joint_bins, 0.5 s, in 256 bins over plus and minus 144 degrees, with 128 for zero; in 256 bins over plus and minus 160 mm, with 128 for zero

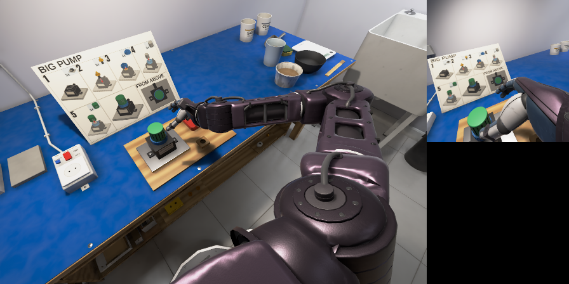R joints 57 71 -74 130 17 -53 135, 502 -178 182, 46 63 -63, 81 -59 0, 69, tips 13 -1 105, 20 80 105, 5 80 105, -9 35 54, -18 33 49. Torso joints 627. Base. Camera 110 -47 580, 48 -36 -80, -60 -80 0

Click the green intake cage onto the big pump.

130 135 130 131 134 130 125 218 128 128 128 128 128 128 128 128 128 128 128 128 128 128 129 128 128 128 128
